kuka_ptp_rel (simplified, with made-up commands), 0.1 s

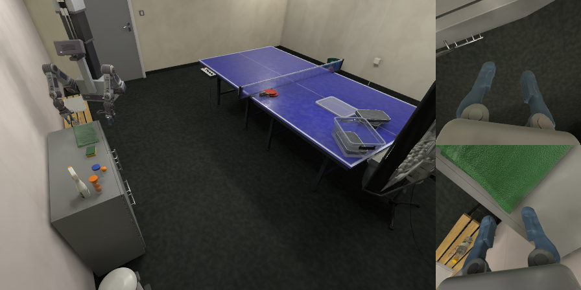R joints 153 3 8 130 -4 -23 -85, 312 -158 83, -1 17 -98, 100 3 0, 36. L joints 156 4 -2 134 -9 -21 -89, 299 197 83, 1 -18 -98, -100 -3 0, 36. Torso joints 454. Base. Camera 1862 1235 1227, -76 -5 -65, -7 100 1

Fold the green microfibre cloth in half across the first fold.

L: PTP_REL {A1 -0.01, A2 -0.01, A3 0.05, A4 0.01, A5 -0.01, A6 0.03, A7 0.05}
SET_base({forward -1.7, left -7.1, turn_left 1.23})
